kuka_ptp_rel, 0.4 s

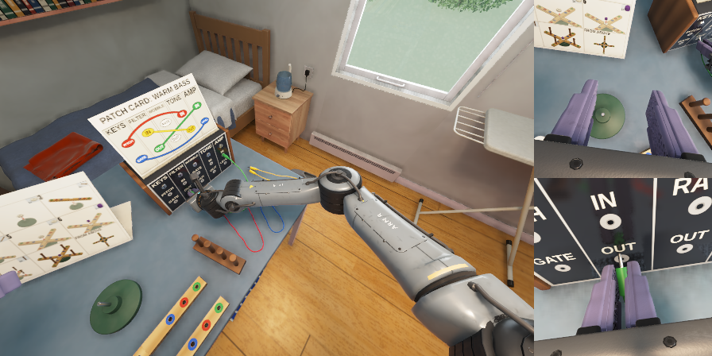R joints 71 17 -96 74 -17 -37 -82, 700 30 53, 77 30 -57, 36 -93 0, 11. L joints 137 76 -103 133 -81 0 -39, 458 328 355, 64 -8 -77, -12 -99 1, 50. Torso joints 683. Base. Camera 223 -36 687, 51 -29 -81, -49 -87 0

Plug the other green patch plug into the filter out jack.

R: PTP_REL {A1 -0.08, A2 4.19, A3 -1.96, A4 7.42, A5 1.58, A6 -2.18, A7 0.20}
R: GRIP(0.0)
L: PTP_REL {A1 -0.02, A2 0.09, A3 -0.02, A4 0.18, A5 -0.01, A6 -0.01, A7 0.10}
